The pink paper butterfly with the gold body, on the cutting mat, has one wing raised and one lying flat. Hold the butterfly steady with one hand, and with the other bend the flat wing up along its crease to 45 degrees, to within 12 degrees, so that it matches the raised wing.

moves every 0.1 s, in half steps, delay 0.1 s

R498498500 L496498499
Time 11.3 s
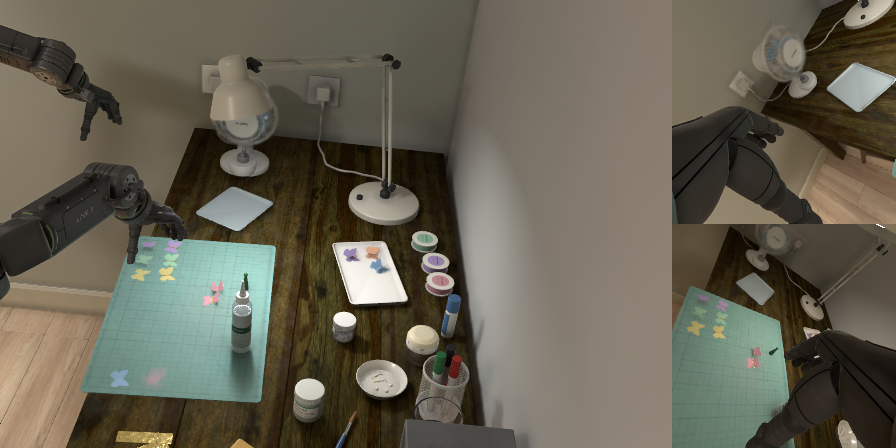C535 R443721545500600500552500585081t513490603i518589604m503590605r489590602l476588586e401670456 L398718641500600500448500414081t513510603i518411604m503410605r489410602l476412586e310663626

Rt506503501i500503499m500501500
Rt531522501i501508497m500508499r500503499
R496498499t549548489i503521488m500521494r499511496l498504498
Rt544570472i504527481m500528489r497524487l495508494
Rt511576460i504523481m500526486r496526483l492513488
Rt489555468i502514486m500519486l492512488
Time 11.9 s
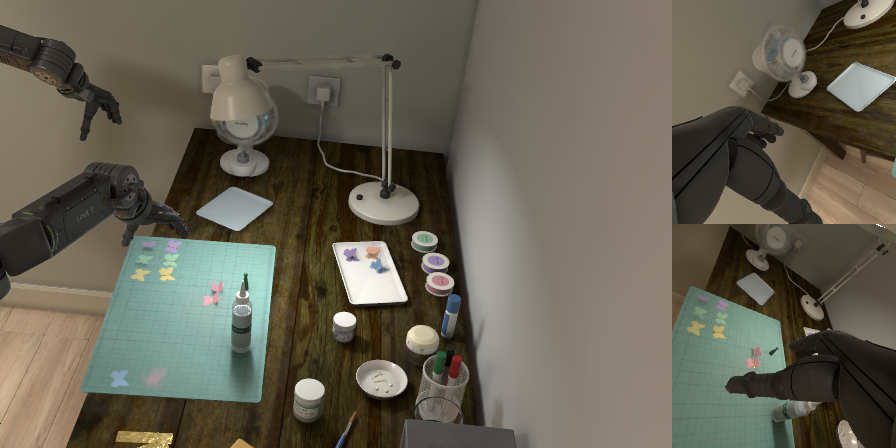C535 R442721545500600500552500585057t567543588i521612591m503614598r488607595l474592583e401670456 L398718641500600500448500414081t513510603i518411604m503410605r489410602l476412586e310663626

Ri501503497m500508493r499507493l495507493
Rt491509495i499499501m500501499
Rt495496504i494479516m500477514r500491508l499499501
Rt492483510i492451523m500438513r502457517l501481510
Rt484471509i494432518m501417483r504424498l509448505
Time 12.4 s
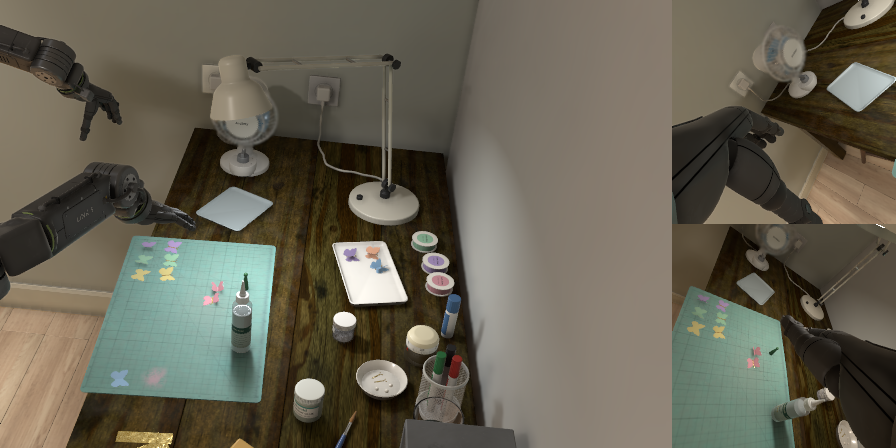C535 R442721545500600500552500585016t549582567i519608594m503613598r486614589l468598577e401670456 L398718641500600500448500414081t513510603i518411604m503410605r489410602l476412586e310663626

Rt475463501i497445506m502437464r506427466l513437481
Rt477469495i500468498m502470465r505457457l510455464
Rm501494484l507482470
Rt492492495m500498494l503498488
Rt496496499i500497500m500499495r500500495l501500495
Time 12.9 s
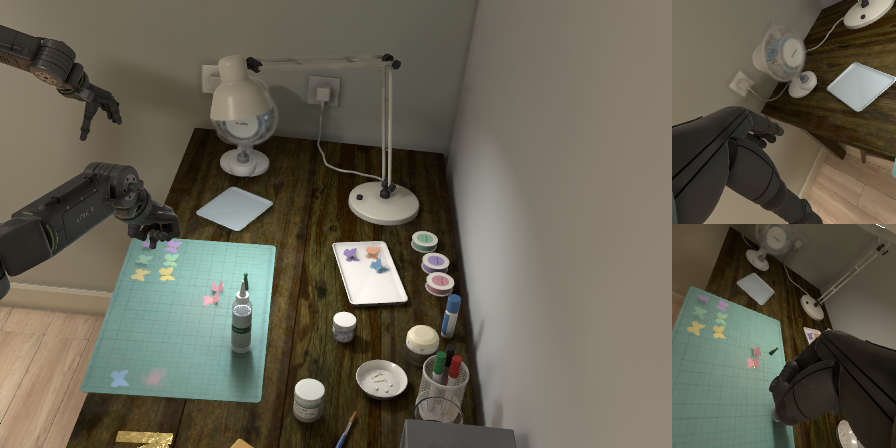C535 R442721545500600500552500585000t522542570i514545606m505537568r492534560l481533555e401670456 L398718641500600500448500414081t513510603i518411604m503410605r489410602l476412586e310663626

Rt497497499 Lt506497501i500497499m500499500
Ri500497499 Lt531478501i501492497m500492499r500497499
Rm500500499 Lt549452489i503479488m500478494r499490496l498496498
Lt543430472i504473481m500472489r497477487l494491493
Lt511424460i504477481m500474486r496474483l492488490
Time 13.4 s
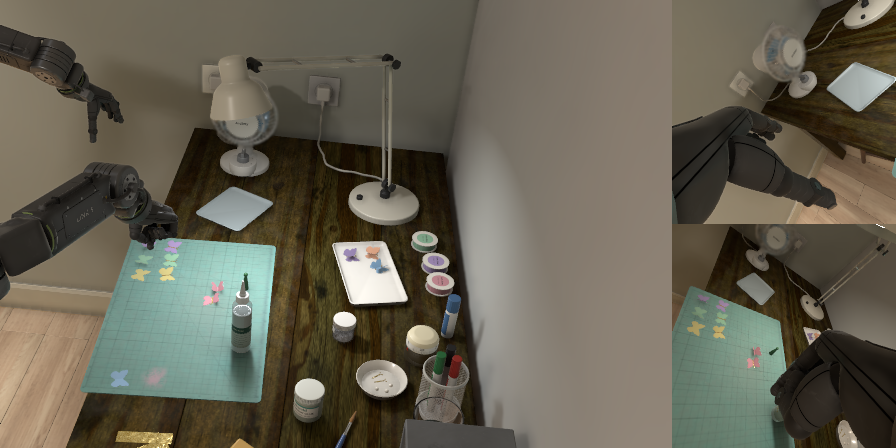C535 R442721545500600500552500585000t518537568i515539604m505536563r492534555l481533550e401670456 L398718641500600500448500414072t552482601i519398598m503396603r489404600l476411585e310663626

Lt490445468i502486486m500482486r497483488l492489490
Lt483470481i501497497m500492493r498492493
Lt489490495i501498498m500499499r499496497
Lt495501505i501507506m500522514r500508506l499501500
Lt492509511i502516513m501569511r503549517l502522512
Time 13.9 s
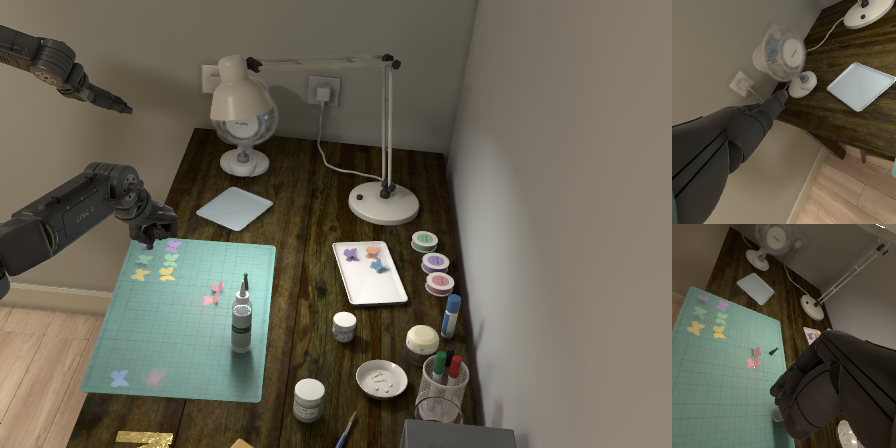C535 R442721545500600500552500585000t518537568i515539604m505536562r492534555l481533550e401670456 L398718641500600500448500414025t551415563i522382584m503374589r485381585l467399574e310663626

Lt486514514i502522515m501588477r506584494l510557506
Lt481515510m501567454r506575459l514566478
Lt485511505r504540448l511546460
Lt490506502i500506503l506516467
Lm500500494r500499489l503500484
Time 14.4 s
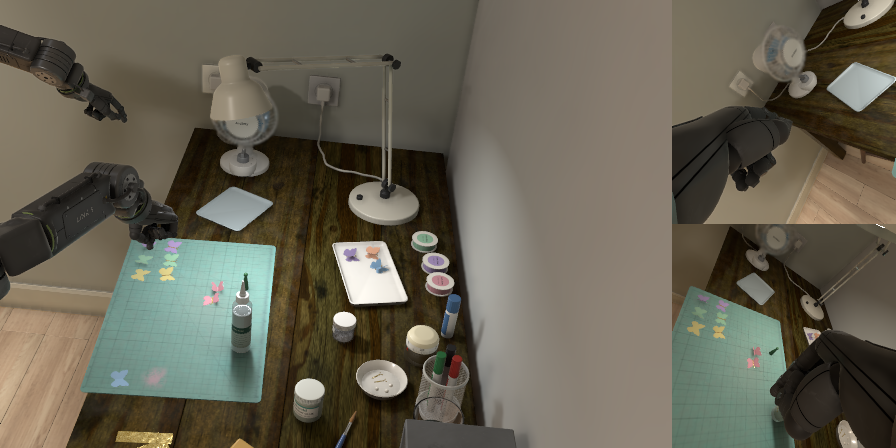C535 R442721545500600500552500585000t518537568i515539604m505536562r492534555l481533550e401670456 L398718641500600500448500414000t530432579i525404600m504467560r492469555l481469555e310663626

Lt499502501m500499495
R498502500 L498504500
R498514500e502516500 L498514500l500500499e502518498
R498532500e502534500 L498532500t500501500e502534498
R496550499e502550500 L498548500e502550500
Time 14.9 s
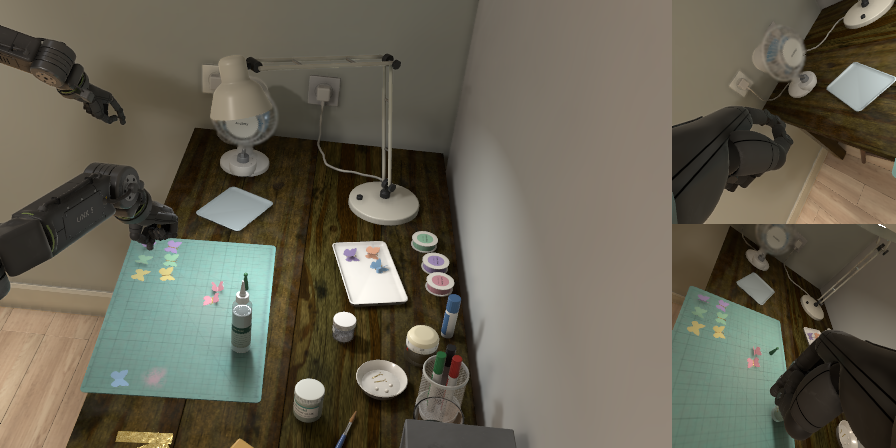C535 R443722545500600500552500585000t518537568i515539604m505536562r492534555l481533550e402672456 L398719641500600500448500414000t528434580i524408602m504466554r492468550l482468546e310665626

R498562500e502552500 L498562500e504558503
R496560499e502552500 L496560499e502558502
R498554500e502552500 L496556499e502556500
R496550499e502554500 L496552499e502554500
R498548500e502552500 L496548497e502552498
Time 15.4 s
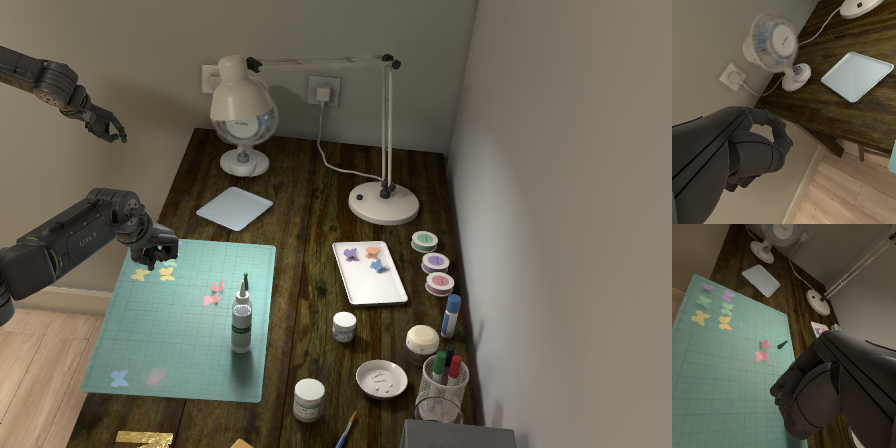C535 R442734545500600500552500585000t518537568i515539604m505536562r492534555l481533550e402684456 L398732641500600500448500414000t528435580i524408602m504466554r492468550l482468546e310676627

R498550500e502552500 L498550498e502552498
R498550500e502552500 L498548500e502552498
R496548499e500552500 L498548500e502552498
R496542499e500552500 L496542499e500550498
R496530499e500546500 L496530499e500542498
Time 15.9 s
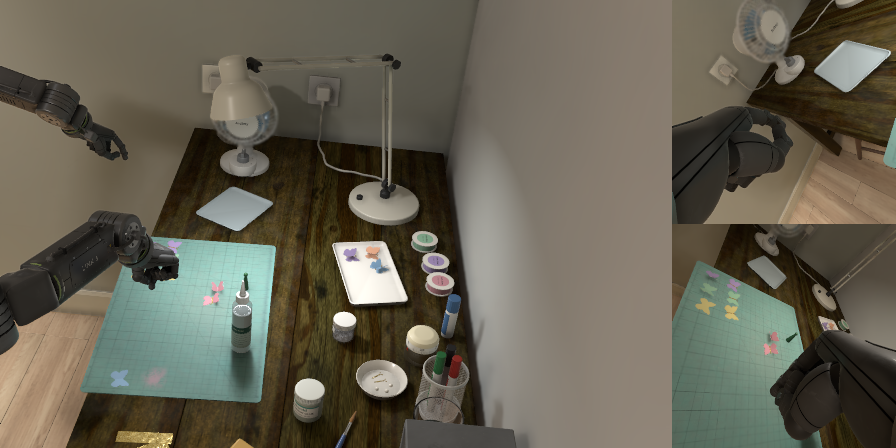C535 R443744545500600500552500585000t518537568i515539604m505536562r492534555l481533550e402692456 L398741641500600500448500414000t528435580i524408602m504466554r492468550l482468546e310685627

R498514498
L498504500
R498498500
hold
hold
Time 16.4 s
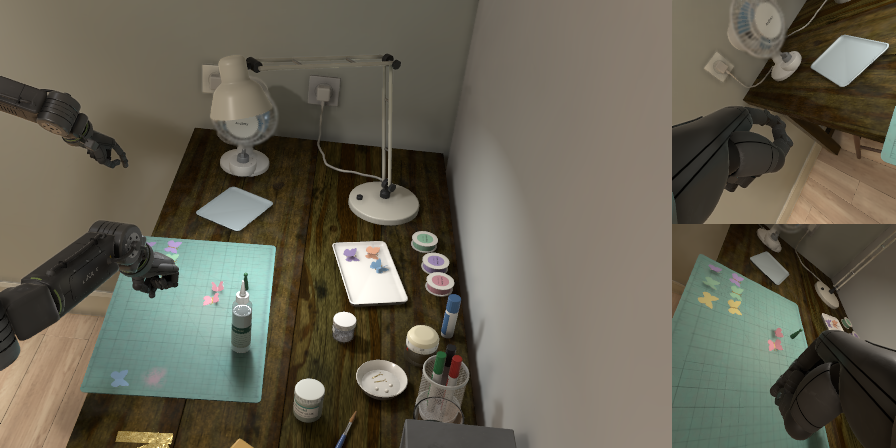C535 R442748544500600500552500585000t518537568i515539604m505536562r492534555l481533550e401698456 L398745641500600500448500414000t528435580i524408602m504466554r492468550l482468546e310690626

hold
R505506513500506500500 L501504484500504498500
R515510528498514502500 L505510464501510496500
R527518546497524505500 L512520441504520493500
R535522558494532507500 L518526424504528489500
R538526563494538507500 L519530416505536487500
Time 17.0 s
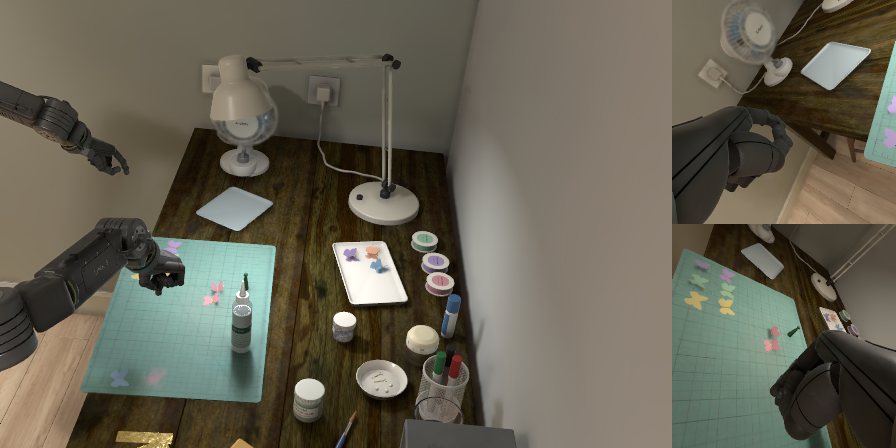C535 R446750550498600498559503581000t518537568i515539604m505536562r492534555l481533550e406698460 L400747635502600501443502418000t528435580i524408602m504466554r492468550l482468546e310690626

R538526563494542507500 L518530414505540487500e504504499
R536524563494544507500 L517530418505540487500e506506499
R532522562494544507500e586592579 L516530424505540485500e508508500
R530520551494540507500e572602574 L515526436503536486500
R531520539494536507500e538502565 L513524446502532488500
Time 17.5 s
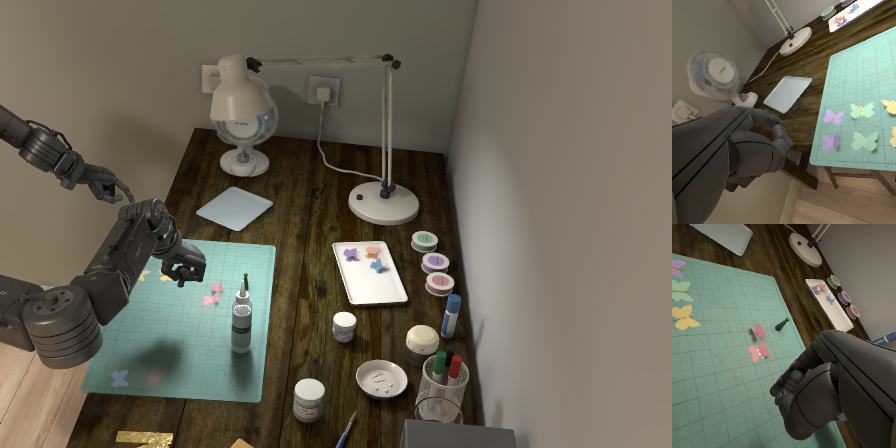C535 R454756564490599495581511557000t518537568i515539604m505536562r492534555l481533550e428712478 L405755616514599503421513440000t528435580i524408602m504466554r492468550l482468546e312691626

R528520534496534507500e511426564 L512520453502528490500
R528520545495534505500 L514520450502532488500
R529526559494536507500 L518524444505536487500
R537542559494536507500 L525530438505540485500
R540556551496534507500 L528534434505540485500
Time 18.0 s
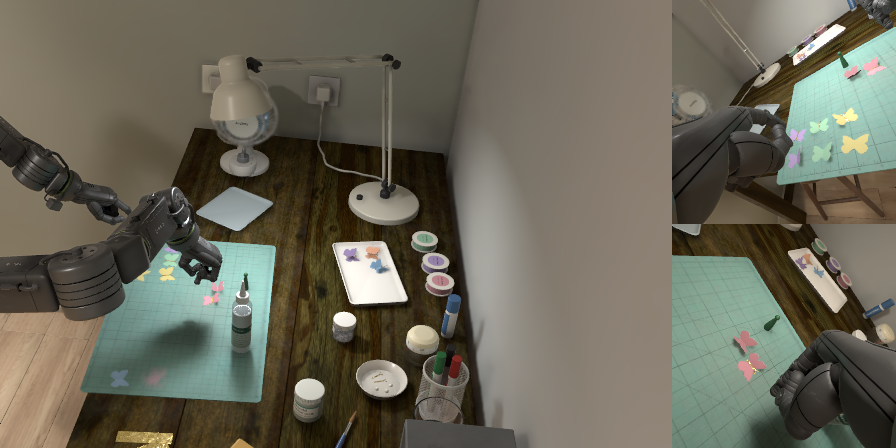C535 R460761572483598494592518535000t518537568i515539604m505536562r492534555l481533550e429699491 L409759606522598502411521458000t528435580i524408602m504466554r492468550l482468546e313694626

R533556529499524504500 L531536429505542485500e527562508
R523548509 L535536428505542485500e528584512
R511530498 L546540426505540485500e535610509
L556548428505538485500e541630500
L566552436502530488500e546630483
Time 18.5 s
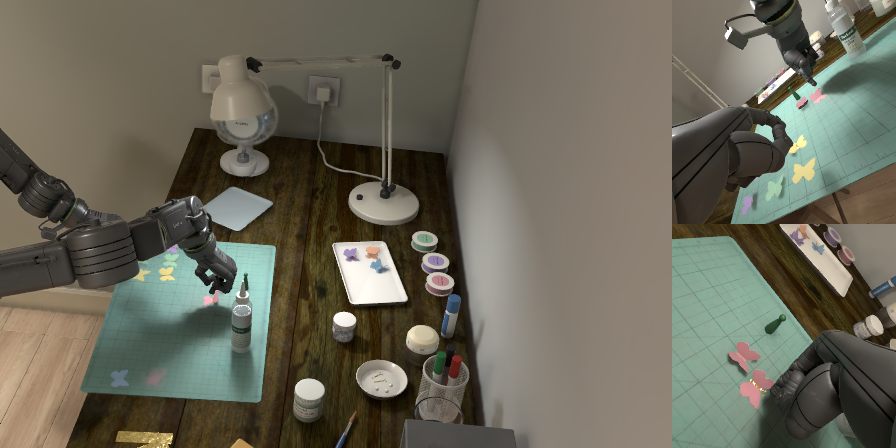C535 R466771577480598495595521523000t518537568i515539604m505536562r492534555l481533550e432697505 L419768590532595498406532490000t528435580i524408602m504466554r492468550l482468546e321713628

Re500498502 L568556447502522490500e548620467
L561546464e543598462
L546536475e530580465
L525520487
hold
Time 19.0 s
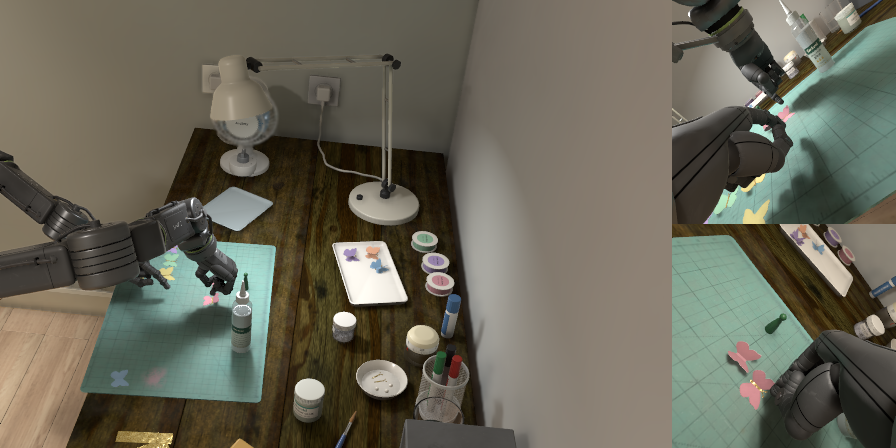C535 R466771577480598495595521523000t518537568i515539604m505536562r492534555l481533550e432696505 L431777582536593495407536500000t528435580i524408602m504466554r492468550l482468546e329733622

L500502498
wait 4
R496496499 L496498499
hold
hold
L496498499
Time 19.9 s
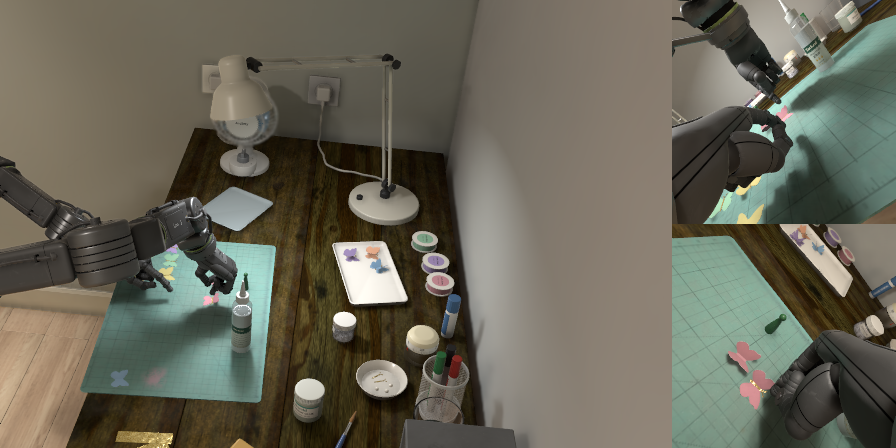C535 R466771577480598495595521523000t518537568i515539604m505536562r492534555l481533550e432696505 L431778582536593495407536499000t528435580i524408602m504466554r492468550l482468546e329734621

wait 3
R492506507
R489516514
R489526516
R491530512
R494524507
